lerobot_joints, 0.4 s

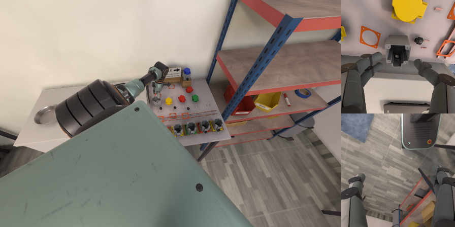R joints -46 9 138 6 -91 -83, 181 -254 99, 0 0 -100, 0 100 0, 126, tips 0 -75 146, 12 74 147, -12 74 147. L joints 10 44 67 36 -92 47, 391 588 88, -19 9 -98, -45 -89 1, 61, tips 0 40 145, 12 -38 146, -12 -39 147. Torso joints 927. Base. Head 51 57. Camera 95 56 795, 34 42 -84, 78 -63 0
{"right_j1.pos": -45.6, "right_j2.pos": 9.2, "right_j3.pos": 137.7, "right_j4.pos": 6.2, "right_j5.pos": -91.4, "right_j6.pos": -83.3, "right_grip.pos": 100, "right_thumb_x.pos": 0.0, "right_thumb_y.pos": -74.9, "right_thumb_z.pos": 145.6, "right_index_x.pos": 11.5, "right_index_y.pos": 73.6, "right_index_z.pos": 146.7, "right_middle_x.pos": -11.5, "right_middle_y.pos": 73.6, "right_middle_z.pos": 146.7, "left_j1.pos": 10.2, "left_j2.pos": 44.2, "left_j3.pos": 67.0, "left_j4.pos": 35.8, "left_j5.pos": -92.4, "left_j6.pos": 47.3, "left_grip.pos": 48, "left_thumb_x.pos": 0.0, "left_thumb_y.pos": 39.7, "left_thumb_z.pos": 145.4, "left_index_x.pos": 11.5, "left_index_y.pos": -38.5, "left_index_z.pos": 146.4, "left_middle_x.pos": -11.5, "left_middle_y.pos": -38.5, "left_middle_z.pos": 146.7, "t1.pos": 927.3, "forward.pos": 0.0, "left.pos": 0.0, "turn_left.pos": 0.0, "pan.pos": 51.2, "tilt.pos": 57.3}

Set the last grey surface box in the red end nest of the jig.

{"right_j1.pos": -45.6, "right_j2.pos": 9.1, "right_j3.pos": 137.7, "right_j4.pos": 6.2, "right_j5.pos": -91.4, "right_j6.pos": -83.3, "right_grip.pos": 100, "right_thumb_x.pos": 0.0, "right_thumb_y.pos": -74.9, "right_thumb_z.pos": 145.6, "right_index_x.pos": 11.5, "right_index_y.pos": 73.6, "right_index_z.pos": 146.8, "right_middle_x.pos": -11.5, "right_middle_y.pos": 73.6, "right_middle_z.pos": 146.8, "left_j1.pos": 10.9, "left_j2.pos": 43.7, "left_j3.pos": 66.0, "left_j4.pos": 34.8, "left_j5.pos": -92.3, "left_j6.pos": 47.5, "left_grip.pos": 49, "left_thumb_x.pos": 0.0, "left_thumb_y.pos": 40.3, "left_thumb_z.pos": 145.4, "left_index_x.pos": 11.5, "left_index_y.pos": -38.0, "left_index_z.pos": 146.4, "left_middle_x.pos": -11.5, "left_middle_y.pos": -38.0, "left_middle_z.pos": 146.8, "t1.pos": 927.3, "forward.pos": -0.1, "left.pos": 0.1, "turn_left.pos": 0.0, "pan.pos": 51.1, "tilt.pos": 57.3}
